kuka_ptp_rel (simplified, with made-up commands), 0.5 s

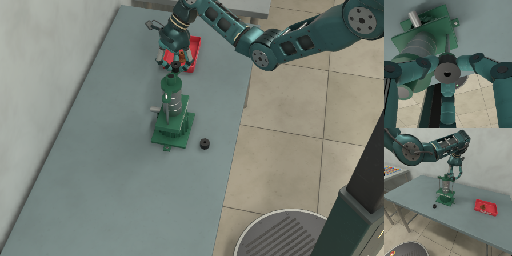R joints -13 35 70 37 -89 116, 562 181 251, 0 0 -100, -13 -99 0, 25, tips 0 -21 152, 18 10 151, -18 10 152. Torso joints 833. Base. Camera -369 773 1363, 50 -35 -79, -57 -82 0

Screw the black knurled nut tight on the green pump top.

PTP_REL {A1 -3.95, A2 -5.62, A3 9.92, A4 -19.62, A5 13.40, A6 36.44}
GRIP(25.5)
SET_thumb({thumb_x 0.0, thumb_y -29.6, thumb_z 17.0})
SET_index({index_x 35.2, index_y 19.5, index_z 27.1})
SET_middle({middle_x -36.4, middle_y 21.6, middle_z 28.3})
